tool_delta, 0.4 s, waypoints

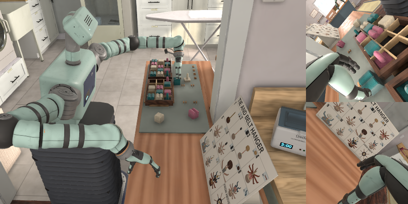R -52 705 589, 0 100 0, 100 0 -8, 81, tips 13 -10 103, 18 89 104, 3 90 105. L 134 777 1417, 0 100 -1, -4 1 100, 49, tips 12 -8 104, 18 -70 105, 3 -70 105. Base. Camera 849, -1 57 82, 100 3 0

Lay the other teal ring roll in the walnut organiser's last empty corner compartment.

R500500500 L500500517499500501499t500500500i500500500m500500500 B500500500
